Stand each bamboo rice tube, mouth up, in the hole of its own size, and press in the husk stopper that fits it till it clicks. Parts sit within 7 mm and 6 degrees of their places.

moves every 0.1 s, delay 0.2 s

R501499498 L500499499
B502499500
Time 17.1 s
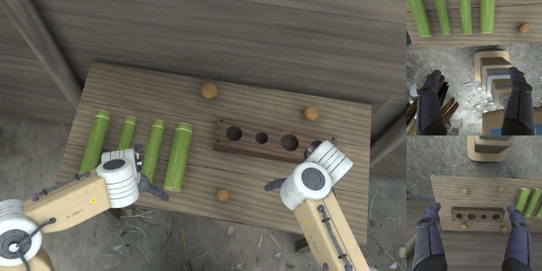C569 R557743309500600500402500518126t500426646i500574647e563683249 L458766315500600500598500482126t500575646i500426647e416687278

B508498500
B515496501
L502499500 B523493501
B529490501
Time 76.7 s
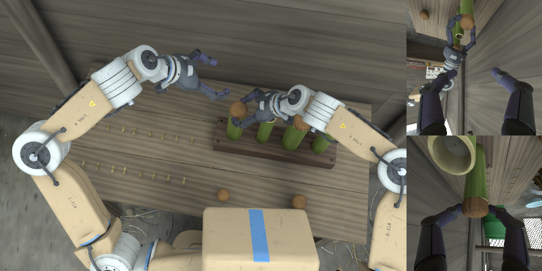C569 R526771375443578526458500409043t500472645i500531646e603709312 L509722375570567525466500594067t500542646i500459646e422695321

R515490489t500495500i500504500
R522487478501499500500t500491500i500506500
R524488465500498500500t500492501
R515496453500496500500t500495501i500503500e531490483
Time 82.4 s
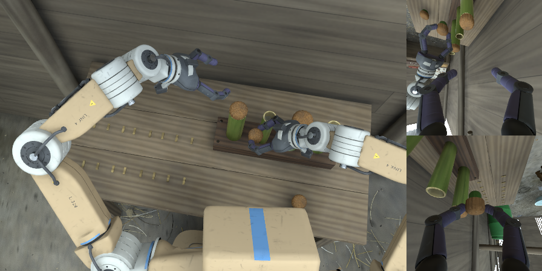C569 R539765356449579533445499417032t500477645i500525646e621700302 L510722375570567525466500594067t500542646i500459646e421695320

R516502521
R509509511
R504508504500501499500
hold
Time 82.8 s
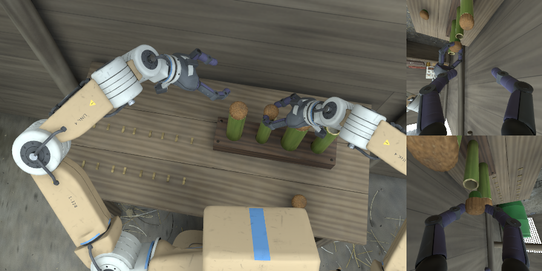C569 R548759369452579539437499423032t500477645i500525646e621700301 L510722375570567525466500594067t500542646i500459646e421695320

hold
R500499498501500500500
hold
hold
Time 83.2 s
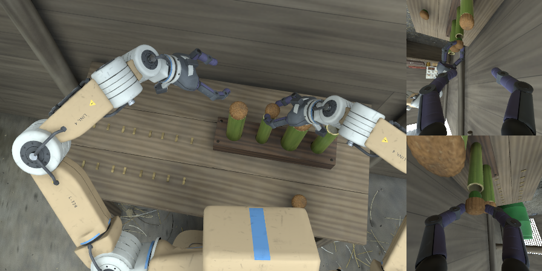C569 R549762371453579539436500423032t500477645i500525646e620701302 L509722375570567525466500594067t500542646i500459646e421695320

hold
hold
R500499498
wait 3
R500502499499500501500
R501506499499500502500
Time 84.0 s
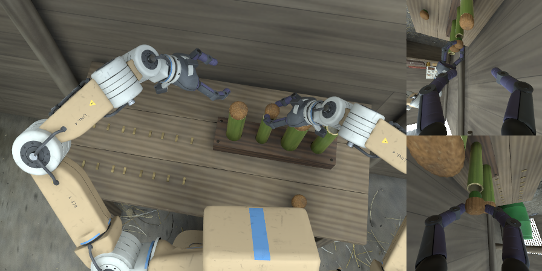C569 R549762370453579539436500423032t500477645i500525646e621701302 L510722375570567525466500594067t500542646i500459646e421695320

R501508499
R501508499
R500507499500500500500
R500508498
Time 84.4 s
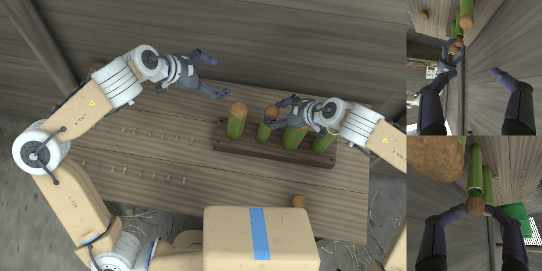C569 R549765371452579539436498423032t500477645i500525646e622703303 L510722375570567525466500594067t500542646i500459646e421695320

R500509498
R500509498
R500508499
R500507499
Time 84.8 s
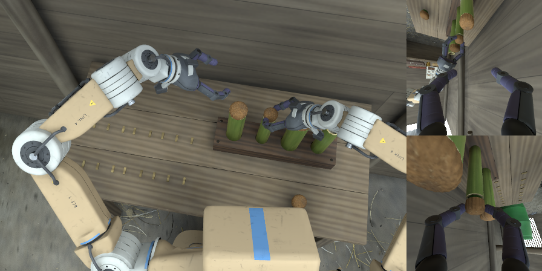C569 R549769371452579538436498423032t500477645i500525646e622705304 L510722375570567525466500594067t500542646i500459646e421695320

R501507498
R501510498
R501511499
R501512498
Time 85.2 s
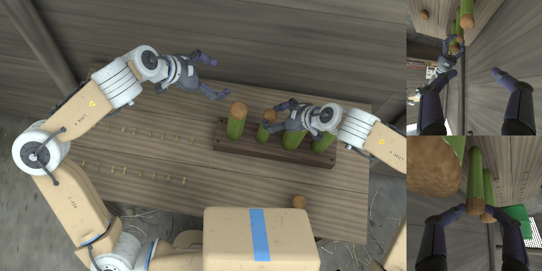C569 R549770371451578539436499423032t500477645i500526646e622706304 L509722375570567525466500594067t500542646i500459646e421695320

R501512498
hold
hold
hold
R500504497t500517494i500474491
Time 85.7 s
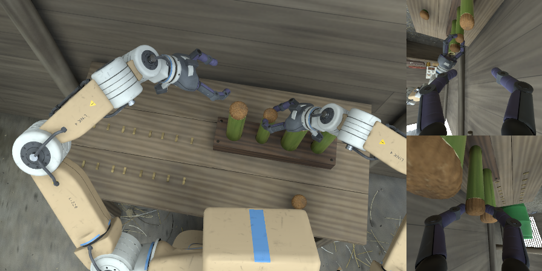C569 R549771371451578540436499423032t500478645i500526646e623707305 L510722375570567525466500594067t500542646i500459646e422695321

R501497497t500499500i500499500
R504489495t500498500i500502500e499491495
R507480491t500497500i500503500
R515470480500497500500t500490500i500509500
R523467468500493500500t500484501i500514500
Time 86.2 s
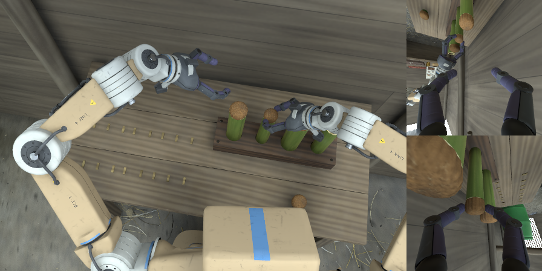C569 R549770370452579538436498423037t500475645i500528646e623705304 L510723375570567525466500594067t500542646i500459646e422695320

R530470458500488500500t500486501
R533481451500484500500i500507500
R534497447500482500500
R533512448500482500500e535513466
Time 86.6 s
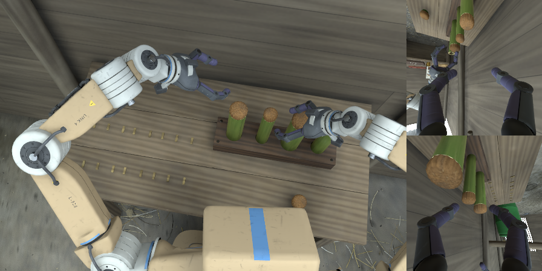C569 R558758359449579535443499418062t500461646i500539646e632700293 L509722375570567525466500594067t500542646i500459646e421695320

R530526452499482499500
R526537457499481499500
R522546463500481499500
R518550469500482500500
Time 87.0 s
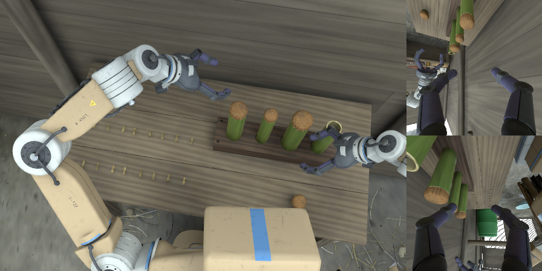C569 R571761338442578521465500406067t500458646i500541646e648705278 L510722375570567525466500594067t500542646i500459646e421695320

R514555475500482500500
R511558482500482499500e501520513
R507558488500484499500
R504553493500488499500e496524521
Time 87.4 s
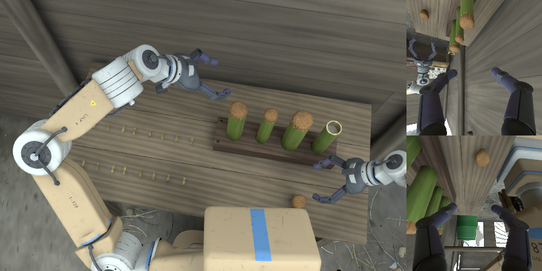C569 R579782324438578506491500400067t500458646i500541646e655717274 L510722375570567525466500594067t500542646i500459646e421695320

R502540496
R501526498501498499500
R500511499
R499503499500500500500
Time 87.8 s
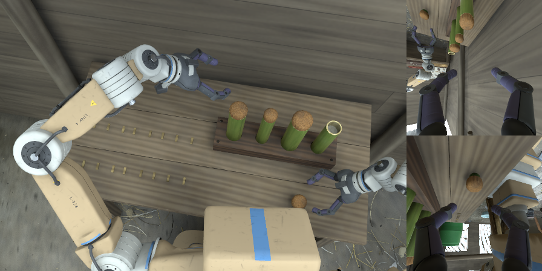C569 R581805321438579494509499400067t500458646i500541646e654726281 L510723375570567525466500594067t500542646i500459646e422695320

hold
hold
hold
hold
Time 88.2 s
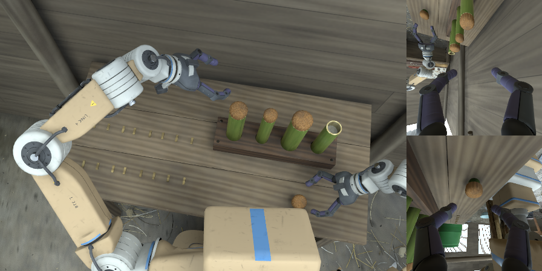C569 R581808321439579494509500400067t500458646i500541646e654728282 L510722375570567525466500594067t500542646i500459646e422695320

R499498499
R499498500
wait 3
R496507498t500505500i500495500
R493515498
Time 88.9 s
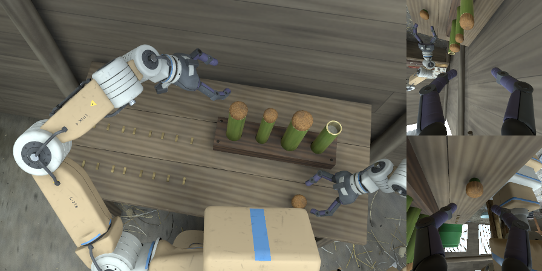C569 R581808321439579494509500400067t500458646i500541646e654728282 L510722375570567525466500594067t500542646i500459646e422695320

R491521498t500505500i500495500
R491521499t500505500i500495500
R492519499t500505500i500495500
R494516499t500505500i500495500
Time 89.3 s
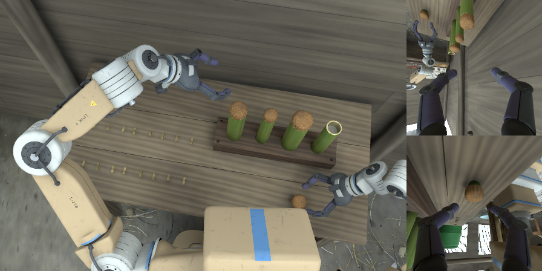C569 R579814320439579494509499400058t500463646i500537646e653731285 L510722375570567525466500594067t500542646i500459646e422695320

R496511498t500505500i500495500
R497507498t500505500i500495500
Rt500505500i500495500
R499500499t500501500i500499500
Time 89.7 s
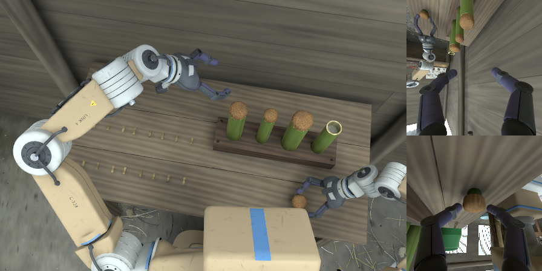C569 R576821320439579494509499400047t500469646i500532646e651735288 L510722375570567525466500594067t500542646i500459646e422695320

Rt500513496i500481495
Rt500525491i500464486
Rt500533485i500454476
R500498499
R500496499t500533485i500454475
R500493499
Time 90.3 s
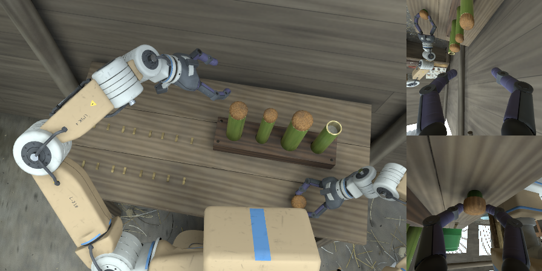C569 R576822320439579494509500400039t500473645i500528646e651736289 L510722375570567525466500594067t500542646i500459646e422695320

R499486499t500532486
R499476500
R501461503500503500500
R504448508500508500500e507474484
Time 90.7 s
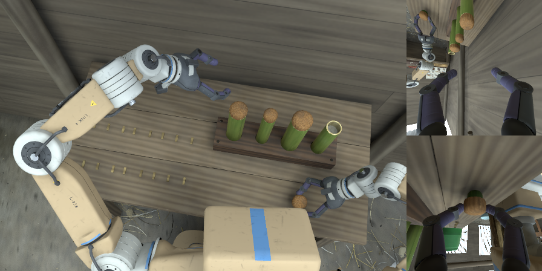C569 R576819320439579494509500400038t500474645i500528646e651734288 L510722375570567525466500594067t500542646i500459646e422695320

R506441514500514500500e506472481
R509440521500519500500
R511443528500521500500
R513445532500521500500
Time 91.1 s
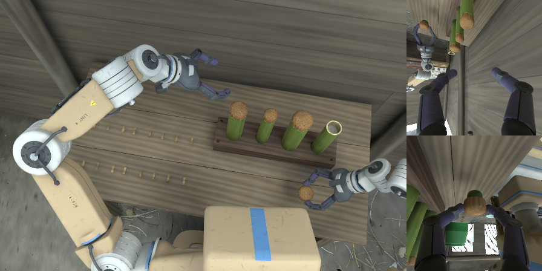C569 R578800324439579502498500400038t500474645i500528646e654725281 L510722375570567525466500594067t500542646i500459646e421695320

R514446536500522500500
R514449537500522500500
R514453539500522500500e488477505
R515457540500521500500
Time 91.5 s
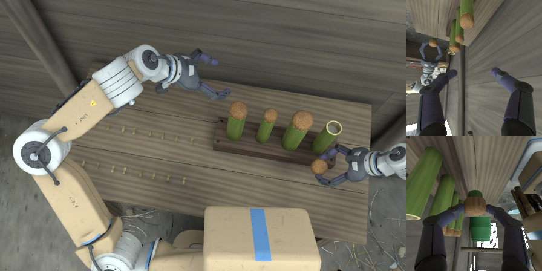C569 R583777338442579520467500406038t500474645i500528646e655717276 L510722375570567525466500594067t500542646i500459646e421695320

R515468539500517500500
R513481535501513500500
R510498525
R506509515501503499500
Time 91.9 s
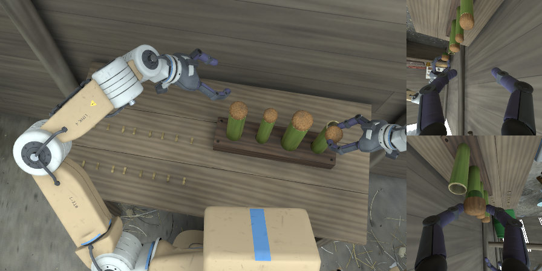C569 R590760355450579535442499419038t500474645i500528646e649708279 L510722375570567525466500594067t500542646i500459646e422695320

R503509506
hold
hold
hold
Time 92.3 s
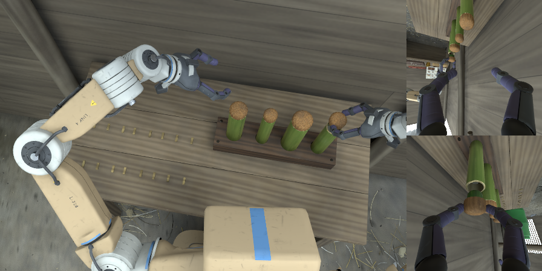C569 R593762363453579539436500423038t500474645i500528646e647708283 L510722375570567525466500594067t500542646i500459646e422695320

R500502497500500501500
R501505496500500502500
R502507497
R501507498
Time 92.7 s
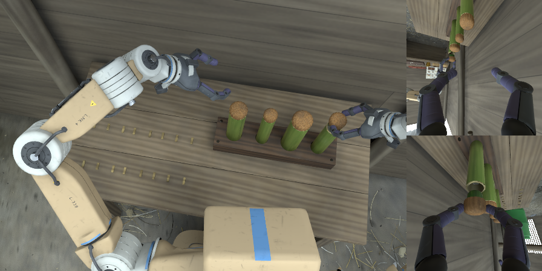C569 R593762363452579539436500423038t500474645i500528646e648709282 L510722375570567525466500594067t500542646i500459646e421695320

R499509498
R499509498
R500509499
R500509499
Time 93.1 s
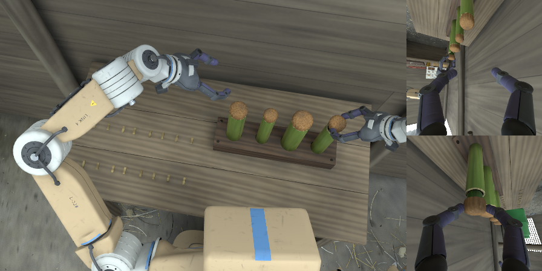C569 R594766362451578539436499423038t500474645i500528646e649711282 L510722375570567525466500594067t500542646i500459646e422695320

R499508499
R499507498
R500508498
R500510498
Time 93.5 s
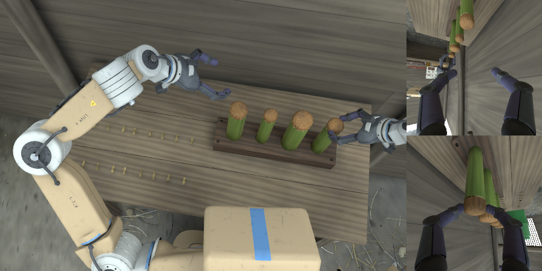C569 R593770362451578539436499423038t500474645i500528646e650713282 L510722375570567525466500594067t500542646i500459646e422695320

R501512498
R501512498
R501512497
hold
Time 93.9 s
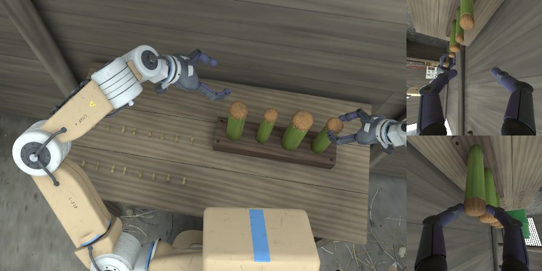C569 R593771362451577540436500423038t500473645i500528645e650714282 L509722375570567525466500594067t500542646i500459646e422695320

hold
R501503498t500517495i500475492
R502498496t500499500i500499500e499495499
R506494493t500498500i500502500e502495494
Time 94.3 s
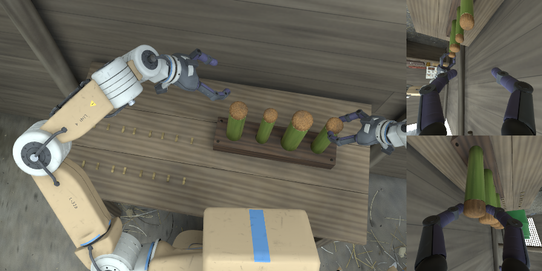C569 R594771362451577540436500423037t500474645i500527645e650715282 L510722375570567525466500594067t500542646i500459646e422695321

R513491488500500500500t500496500i500503500e506497488
R527489482t500490500i500510500
R540491479t500489501i500510501
R551500482t500493501i500507501
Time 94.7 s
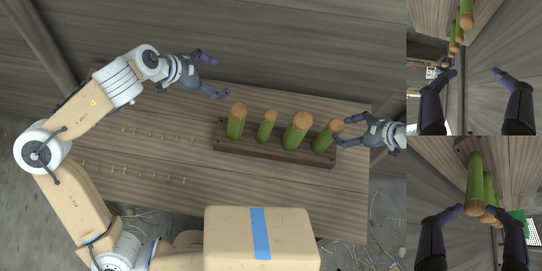C569 R598769359451578540436499423044t500470645i500530646e652713279 L510722375570567525466500594067t500542646i500459646e422695320

R554510487
R551517493t500499500i500501500
R546519497
R534516499
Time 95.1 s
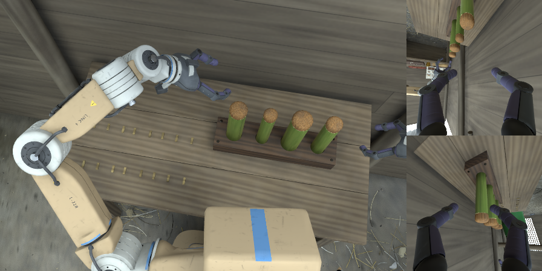C569 R619771353451577540436499423062t500461646i500539647e657717269 L510722375570567525466500594067t500542646i500459646e421695320

R521510499
R509505499
hold
R499498500
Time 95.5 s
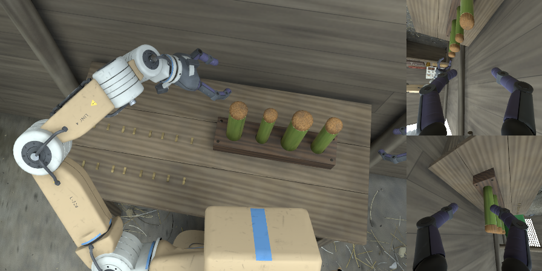C569 R632777353451578539436499423063t500460646i500539646e659720268 L510722375570567525466500594067t500542646i500459646e421695320

hold
hold
hold
hold
